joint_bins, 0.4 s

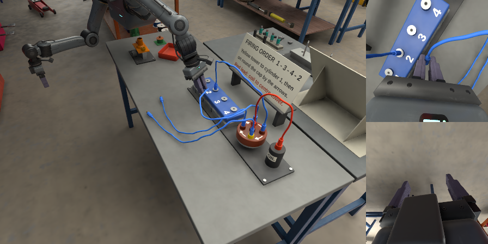R joints 26 -3 -6 73 2 -100 5, 577 -189 673, 0 0 -100, 0 -100 0, 94. L joints 136 29 91 119 29 9 29, 30 719 918, -21 32 -92, 97 20 -15, 14. Torso joints 299. Base. Camera 608 1390 1553, -42 -59 -69, -82 58 0

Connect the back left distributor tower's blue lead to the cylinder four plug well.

128 128 128 128 128 128 128 255 99 135 162 116 59 63 200 1 129 128 128 128
